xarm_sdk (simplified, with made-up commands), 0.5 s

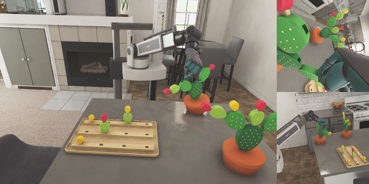R 659 152 212, 11 -47 -88, 97 24 -1, 0, tips 15 45 118, 23 54 121, 6 52 121, -8 28 64, -18 31 56. Base. Camera 1416 -187 507, -89 12 -43, 13 99 2
arm.set_servo_cartesian([658.7, 151.9, 211.8, -179.2, 28.7, 104.5])
arm.set_gripper_position(0)
arm.move_thumb(15.5, 44.9, 118.4)
arm.move_index(22.7, 53.7, 120.8)
arm.move_middle(6.1, 52.4, 120.7)
arm.move_ring(-8.1, 28.5, 63.9)
arm.move_little(-17.5, 30.6, 56.5)
base.move(0.0, 0.0, 0.0)

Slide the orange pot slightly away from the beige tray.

arm.set_servo_cartesian([658.4, 153.9, 212.8, -179.1, 28.7, 104.5])
arm.move_thumb(15.2, 42.0, 120.4)
arm.move_index(22.7, 55.6, 120.8)
arm.move_middle(6.6, 53.1, 121.6)
arm.move_ring(-8.1, 29.4, 65.4)
arm.move_little(-16.5, 30.6, 59.9)
base.move(0.0, -0.1, 0.0)
